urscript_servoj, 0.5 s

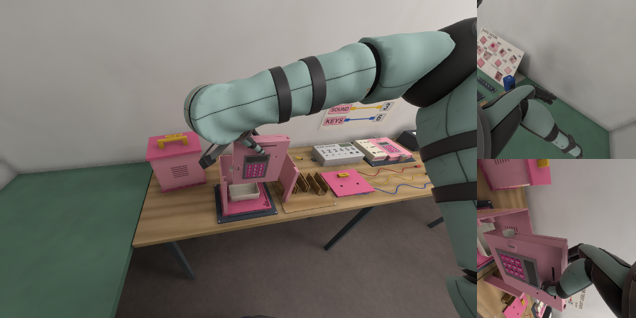R joints 127 47 -93 112 127 -137 121, 481 -130 288, 0 -68 -74, 100 1 0, 25, tips 15 20 105, 20 58 105, 6 57 105. L joints 29 132 10 128 -144 142 -37, 363 441 410, 73 47 -50, 66 -67 33, 81, tips 13 10 103, 18 -89 104, 3 -89 105. Torso joints 207. Base. Head -10 32. Camera 171 -14 529, 73 -15 -66, -17 -98 3
servoj([2.2219, 0.8118, -1.6202, 1.9616, 2.2213, -2.3963, 2.1185]) # right
rq_move(177) # right
set_thumb([0.015, 0.020, 0.105]) # right
set_index([0.020, 0.058, 0.105]) # right
set_middle([0.006, 0.057, 0.105]) # right
servoj([0.5090, 2.3004, 0.1659, 2.2313, -2.5114, 2.4806, -0.6514]) # left
rq_move(0) # left
set_thumb([0.013, 0.010, 0.103]) # left
set_index([0.018, -0.089, 0.104]) # left
set_middle([0.003, -0.089, 0.105]) # left
set_torso([0.207])
set_base([0.000, 0.000, 0.0000])
set_head([-0.1744, 0.5570])

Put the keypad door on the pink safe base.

servoj([2.2061, 0.8115, -1.6190, 1.9760, 2.2065, -2.3924, 2.1325]) # right
rq_move(224) # right
set_thumb([0.016, 0.040, 0.099]) # right
set_index([0.019, 0.048, 0.102]) # right
set_middle([0.005, 0.048, 0.102]) # right
servoj([0.5214, 2.3041, 0.1608, 2.2284, -2.5097, 2.4832, -0.6594]) # left
set_torso([0.205])
set_base([0.000, 0.000, 0.0002])
